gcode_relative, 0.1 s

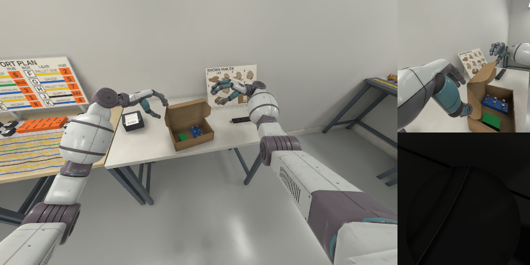R 835 -197 1090, -4 87 -48, -8 48 87, 61, tips 21 17 153, 30 99 155, 6 99 155. L 792 119 1062, 5 -57 -82, -82 45 -36, 62, tips 22 -16 153, 30 -99 154, 6 -100 154. Base. Head -7 45. Camera 177 -10 1482, 70 -9 -71, -12 -99 0

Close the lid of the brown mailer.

T1 G91 G1 X-0.1 Y16.5 Z-7.9 A0.2 B-0.4 C0.7 S62.2
T2 G91 G1 X1.2 Y-3.2 Z-2.8 A-0.1 B-0.5 C-0.8 S62.5
